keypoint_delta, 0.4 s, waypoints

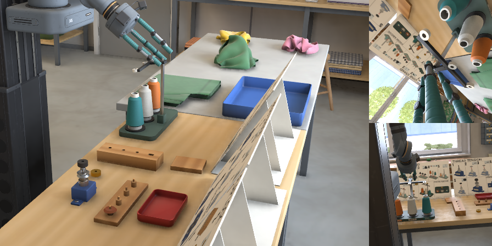R -55 441 1660, 77 61 -20, -58 79 19, 45. Base. Camera 682, 1 37 93, 100 -3 0

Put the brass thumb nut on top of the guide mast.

R478463490499506507496504503 B500500500
